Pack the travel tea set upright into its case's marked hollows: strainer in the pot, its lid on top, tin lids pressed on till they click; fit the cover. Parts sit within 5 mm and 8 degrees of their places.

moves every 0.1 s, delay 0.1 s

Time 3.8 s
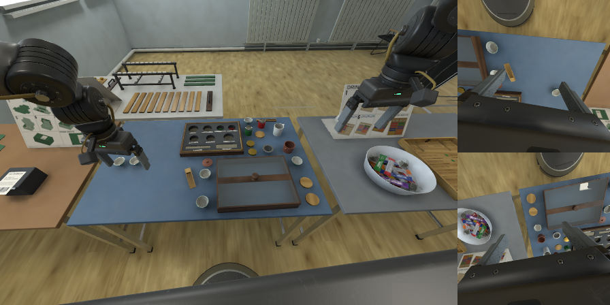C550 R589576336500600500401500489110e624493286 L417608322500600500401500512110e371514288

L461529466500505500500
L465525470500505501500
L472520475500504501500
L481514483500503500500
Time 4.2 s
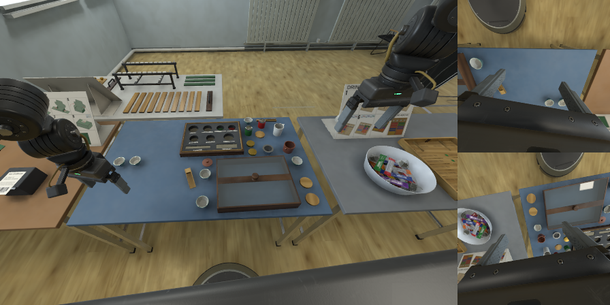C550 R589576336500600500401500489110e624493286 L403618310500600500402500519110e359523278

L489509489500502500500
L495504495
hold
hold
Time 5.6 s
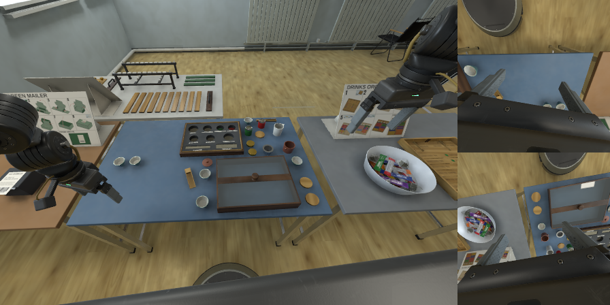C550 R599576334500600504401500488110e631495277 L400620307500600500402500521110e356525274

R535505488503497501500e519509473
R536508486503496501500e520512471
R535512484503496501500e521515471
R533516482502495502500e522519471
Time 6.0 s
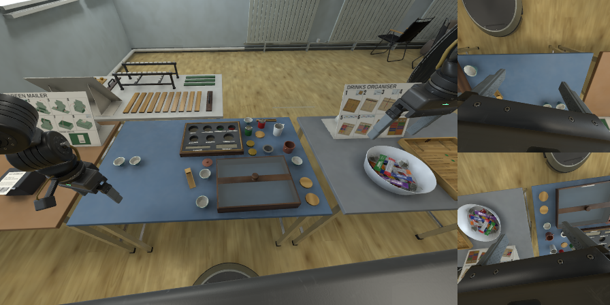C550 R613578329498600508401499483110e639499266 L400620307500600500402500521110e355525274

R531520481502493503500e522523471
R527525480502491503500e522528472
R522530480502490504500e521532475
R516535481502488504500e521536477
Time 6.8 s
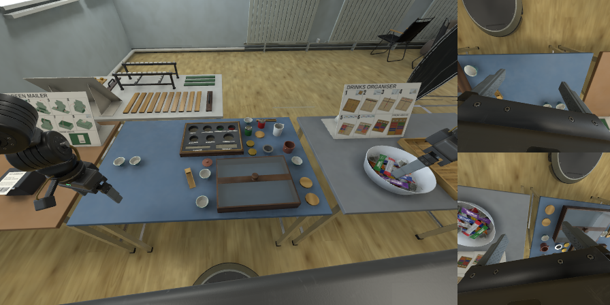C550 R627602316483598511412490455110e654526249 L400620307500600500402500521110e355525275

R480543495503477505500e509545505
R474542498504475505500e506543510
R469539501504472504500e504541517
R466535503505471503500e500537523
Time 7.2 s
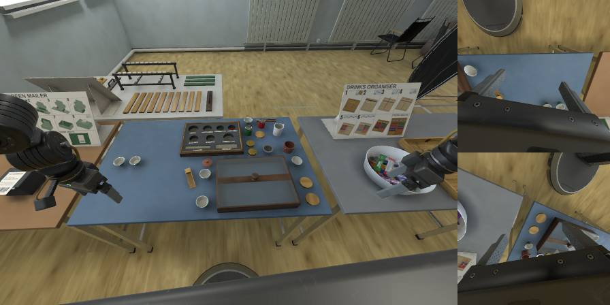C550 R619619314473596508432487428110e657543252 L400621307500600500402500521110e355525275

R464532505505470502500e498533526
R463527507506469502500e495529528
R464524507506468501500e493523533 Le500501500
R466520507506467499500e491516535 Le502497501
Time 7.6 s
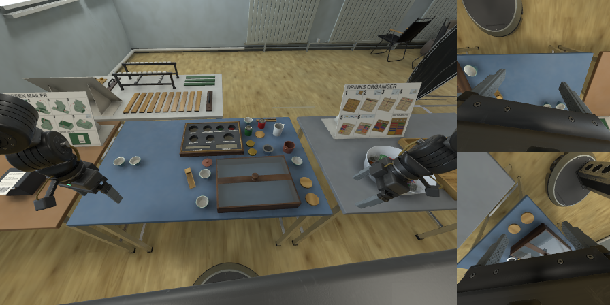C550 R605631316467595502468491406110e656555263 L400621307500600500402500521110e355525274

R469516509507466497500e489509537
R472513509507466496500e487505539
R478509508507469496500e488499533
R482506508507471495500e487497532
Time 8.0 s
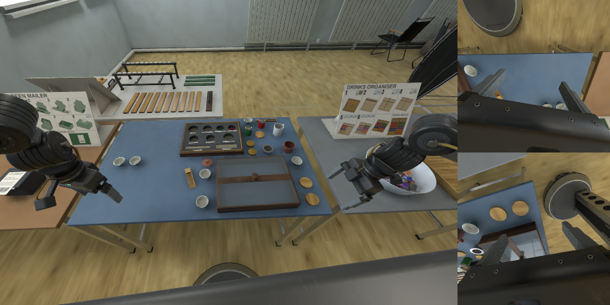C550 R593637319471596497512500401110e651558278 L400621307500600500402500521110e356525275

R487503508506472494500e487493529
R492502508506473493500e487489528
R496500509505475492500e486485527
R499498509505478492500e487484522
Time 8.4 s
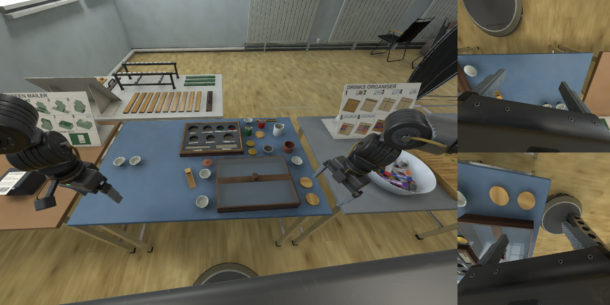C550 R589638323481598496548506413110e646553289 L400620307500600500402500521110e356524275

R501497508504480493500e488484519 Le500498500
R503497507504482493500e491485515
R504496507503484493500e491487514
R505495506503486494500e491486511
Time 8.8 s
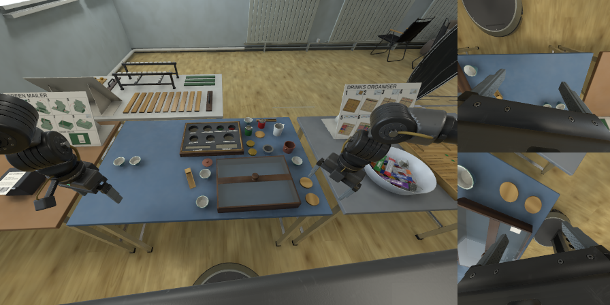C550 R589638326492600498571504429110e641548296 L400621307500600500402500521110e356524275

R505496505502489495500e492487509
R505496504502492495500e494489507
R503497503501494496500e494493507
R502498502
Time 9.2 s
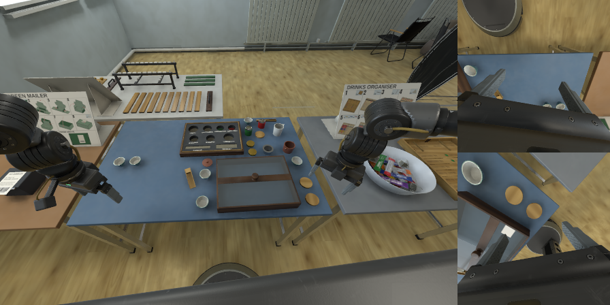C550 R591636328499600500580501440110e639544299 L400621307500600500402500521110e356524275

R501499501
R501500500500499500500
hold
hold
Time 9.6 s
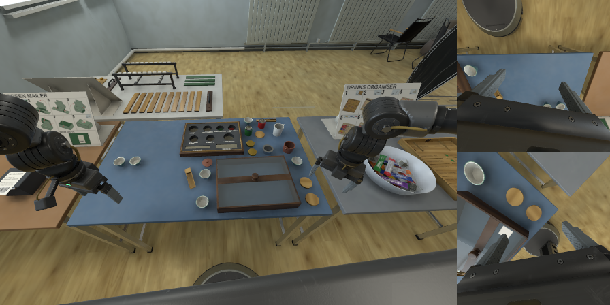C550 R592636328500600500582500442110e639543299 L400621307500600500402500521110e356524275

hold
R500506500500501500463
R500514500
R500527500
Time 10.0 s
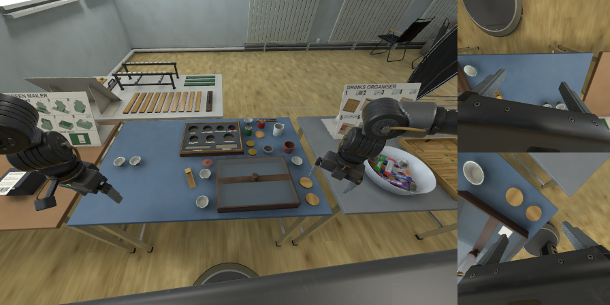C550 R592638328500600500581500442109e639545299 L400621307500600500402500521110e356524275

R500538500
R499546500
R500546500e493521509
R500541500501500500500
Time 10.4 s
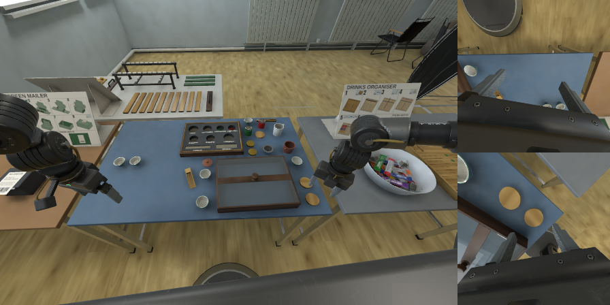C550 R591655328500600499581500442073e636553303 L400621307500600500402500521110e356524275

R500532500
R500522499
R500514499
R500507500
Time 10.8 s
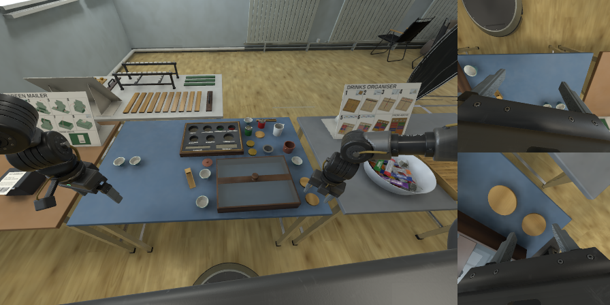C550 R591665328500600500581500442073e634558304 L400621307500600500402500521110e356524275

hold
hold
hold
R500504500
R501509500
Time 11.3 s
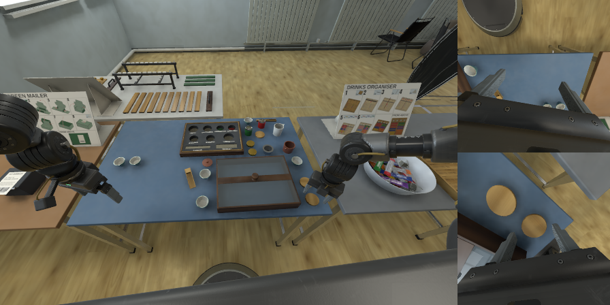C550 R591666328500600500581500442073e634559305 L400621307500600500402500521110e356524275

R501514500
R501515500
R500511500
R500507500
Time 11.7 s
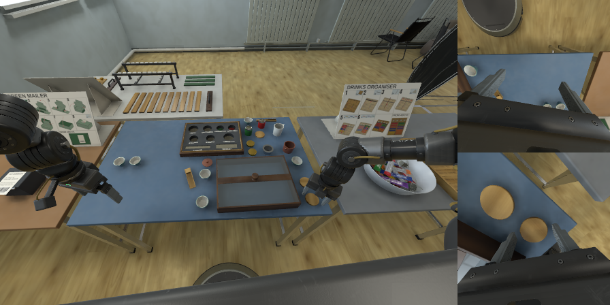C550 R592671328500600500581500442073e633562305 L400621307500600500402500521110e356524275

R499503500
hold
hold
R500500500500500500479
hold
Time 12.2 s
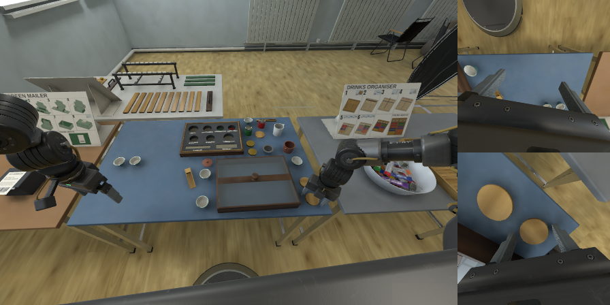C550 R592672328500600500581500442073e633563306 L400621307500600500402500521110e356524275

hold
R500500500
hold
hold
R500495500
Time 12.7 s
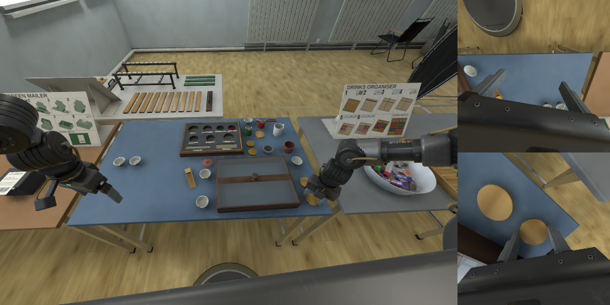C550 R592672328500600500581500442055e633563306 L400621307500600500402500521110e356524275

R500488500
R500477500
R500469500
R500467499e506481495
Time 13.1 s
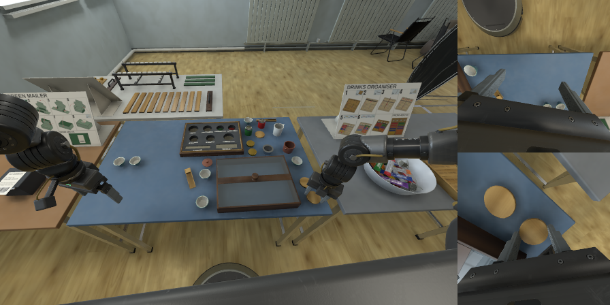C550 R592664328500600501581500442055e635558304 L400621307500600500402500521110e356524275

R500471500e504481497
R500480500
R500488500
R500494500
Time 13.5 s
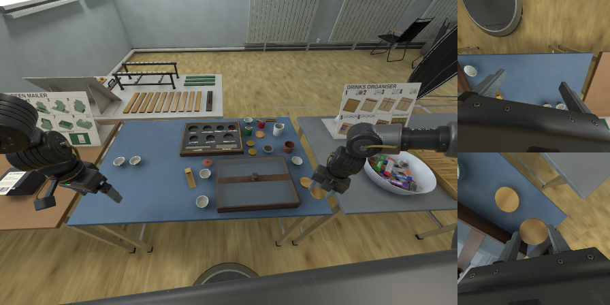C550 R592655328500600500581500442055e636553303 L400620307500600500402500521110e356524275

hold
hold
hold
B504500503
B515500512
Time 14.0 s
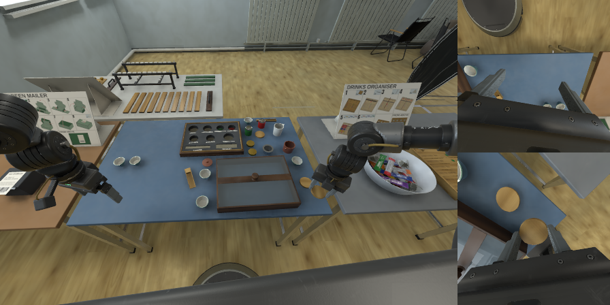C550 R592655328500600500581500442055e636553303 L400620307500600500402500521110e356524275

B530501525
L498502504 B544501537
R497502506 B553502543
L497502503 B557502546
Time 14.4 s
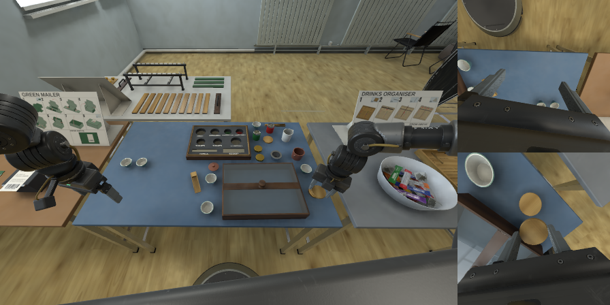C549 R591655329500600501581500442055e634553309 L400620307500600501402500521110e354524276

B554502544
B546502537
B532501527
B517500513
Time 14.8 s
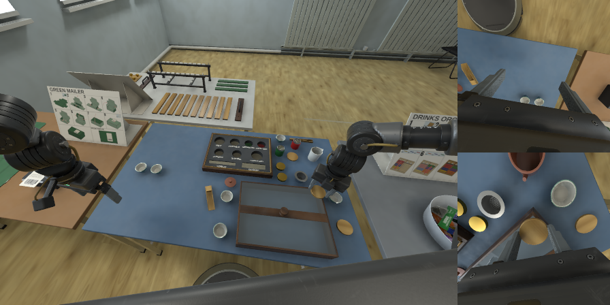C550 R592655328500600500581500442055e636552302 L400621306500600500402500521110e356524273

R502499496 L502498497
L503498497
hold
hold
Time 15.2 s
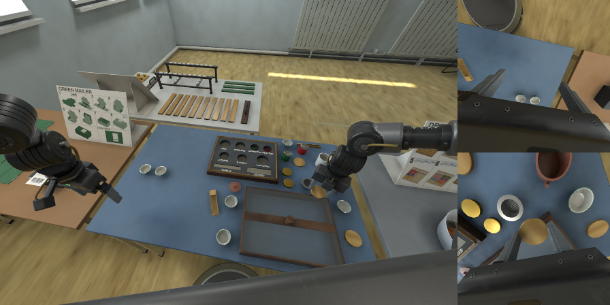C549 R591655329500600500581500442055e636553303 L400620307500600501402500521110e356524275

R499500502
hold
hold
hold
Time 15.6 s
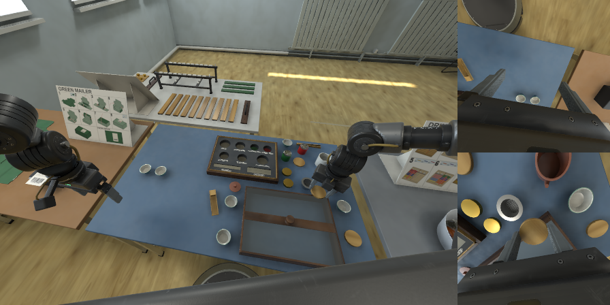C550 R592655328500600500581500442055e636552302 L400621307500600500402500521110e356524274

hold
hold
R495499505
R489498511
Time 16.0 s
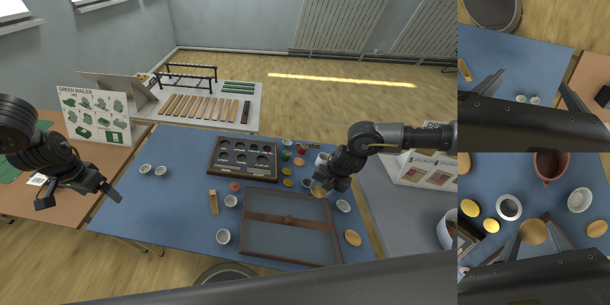C550 R592655328500600500581500442055e636552303 L400620307500600500402500521110e356524274

R479497521
R471496530
R464496537
R461496540
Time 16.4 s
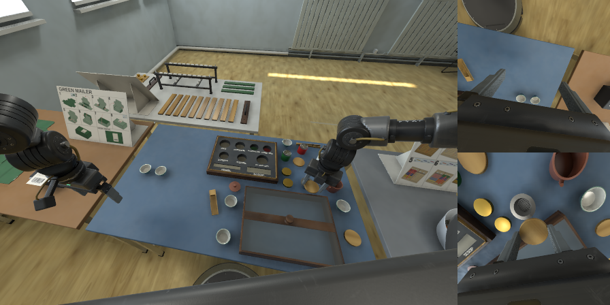C550 R583653338500600500581500442055e625552313 L400620307500600500402500521110e356524275

R460496541
R460496541e455496531
R460497541
R461498541501499500500
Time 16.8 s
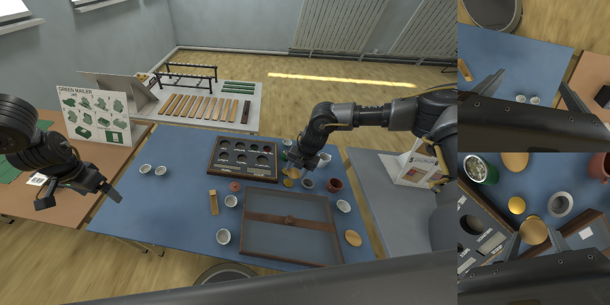C550 R567652353500600500581500442055e608551325 L400620307500600500402500521110e356524275

R460500541
R461503540
R463506538
R467509535
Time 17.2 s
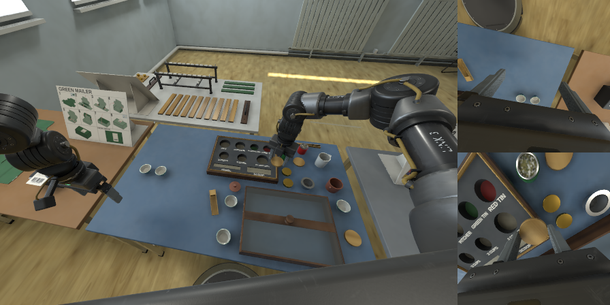C550 R552653369500600500582500442055e588554333 L400620307500600500402500521110e356524274

R475514526
R484518516
R494517508
R499513503500500500500
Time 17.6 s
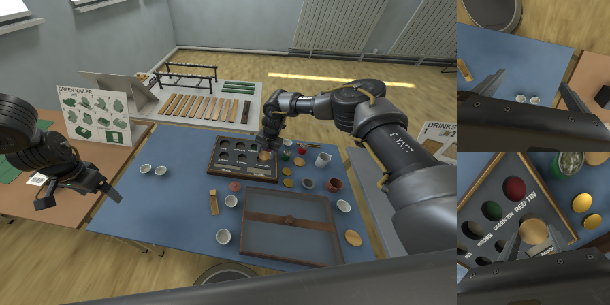C550 R543658379500600500582500442055e575560336 L400620307500600500402500521110e356524274

R501507500
hold
hold
hold
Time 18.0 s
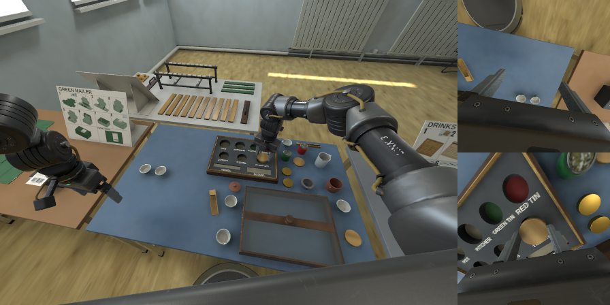C550 R543661379500600500582500442055e574561336 L400620307500600500402500521110e356524274

hold
hold
hold
R500503500
R500506500
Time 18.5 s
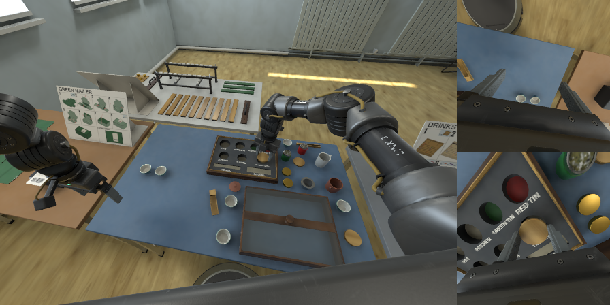C550 R543661379500600500582500442055e574561336 L400620307500600500402500521110e356524275

R499510499
R500510500
R500508500
R500505500
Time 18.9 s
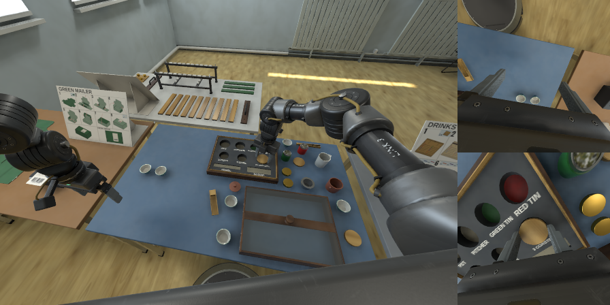C550 R543665379500600500582500442055e573564335 L400620307500600500402500521110e356524274

hold
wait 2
R500500500500500500511
hold
hold
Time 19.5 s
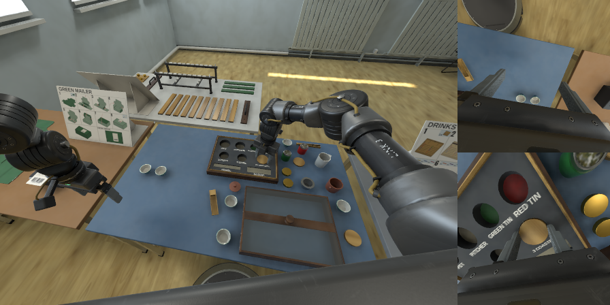C550 R543665379500600500582500442055e573565335 L400620307500600500402500521110e356524274

hold
R500498499
R500493499
R502486497500500500507
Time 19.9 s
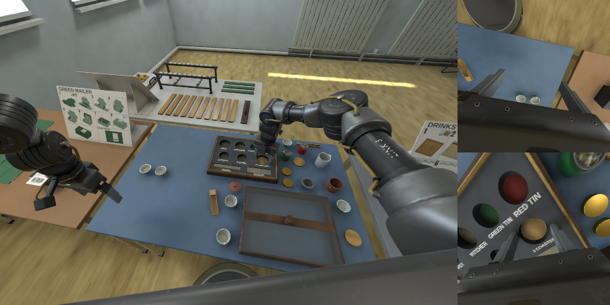C550 R543665379500600500582500442066e573564335 L400620307500600500402500521110e356524274

R510480489
R519478478e537477496
R528479467
R535483458
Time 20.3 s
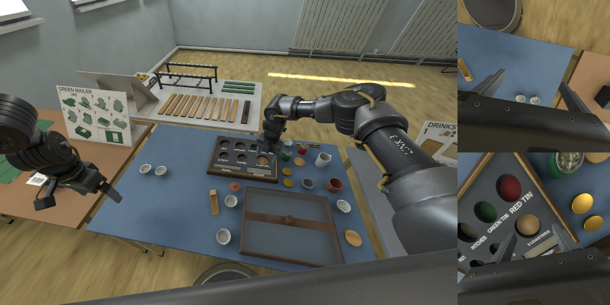C550 R547658373500600500582500442073e586556334 L400621307500600500402500521110e356524274

R539488454
R539491453
R538493454499499500500
R538495454
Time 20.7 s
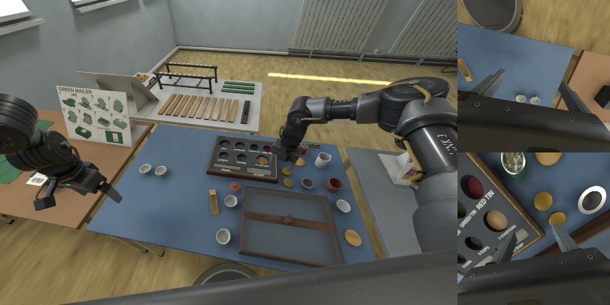C550 R564652354500600501582500443073e608552325 L400620307500600500402500521110e356524274

R539497453e546494471
R540498452
R540498452
R539500452
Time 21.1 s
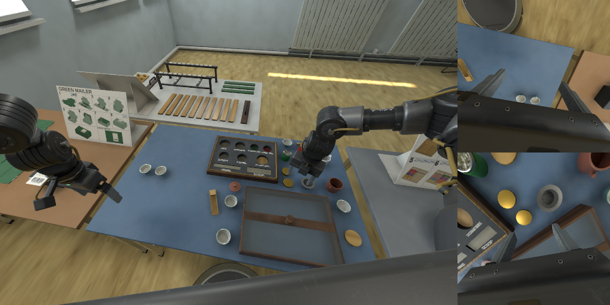C550 R577651337500600500582500443073e626551313 L400620307500600500402500521110e356524274

R539501453500499500500
R539502454
R539503453
R538504453
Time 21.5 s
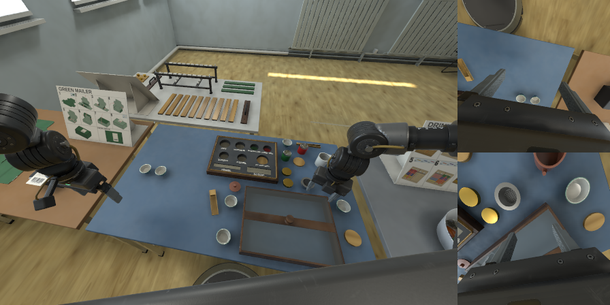C550 R592652319500600501583500444073e642553294 L400620307500600500402500521110e356524274

R538506453
R539509453
R537512455
R534515459
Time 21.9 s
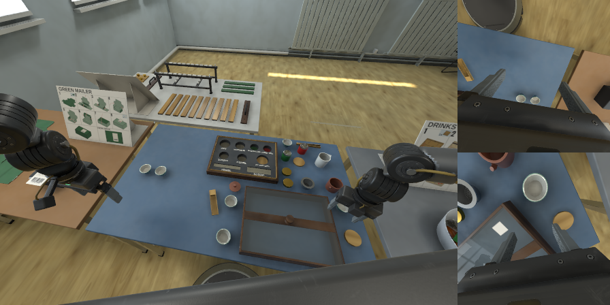C550 R607654301500600500583500444073e654556270 L400620307500600500402500521110e356524274

R527519468
R518521479
R509519489
R503515497
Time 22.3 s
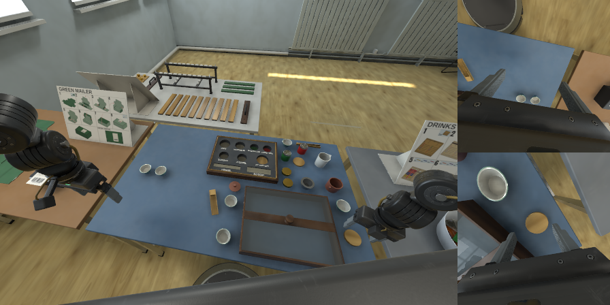C550 R617662289500600500583500444073e656557259 L400620307500600500402500521110e356524275

R500508500
R500503500
hold
hold
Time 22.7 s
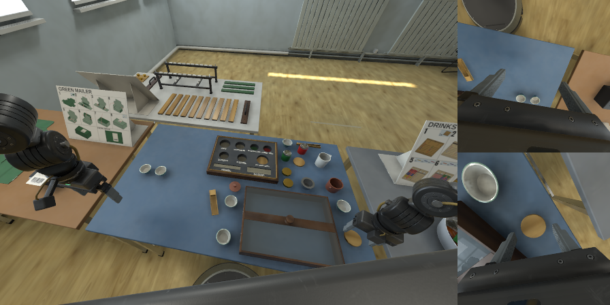C550 R617665289500600500583500444073e656557259 L400620307500600500402500521110e356524274

hold
hold
hold
R499505501
